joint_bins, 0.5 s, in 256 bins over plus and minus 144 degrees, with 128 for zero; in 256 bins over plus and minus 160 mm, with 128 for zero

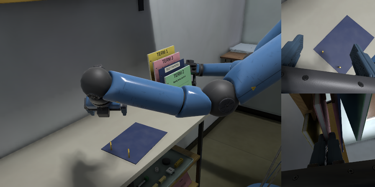R joints 22 28 50 109 -98 -92, 611 -208 949, 29 89 35, -95 26 15, 7. L joints 31 48 62 46 -106 98, 671 392 975, 33 -61 -72, -90 -43 -5, 94. Torso joints 617. Base. Camera 261 955 1336, 42 -81 -41, -90 -43 -5

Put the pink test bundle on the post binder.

128 127 138 129 131 136 0 128 128 128 128 128 128 255 128 128 128 128
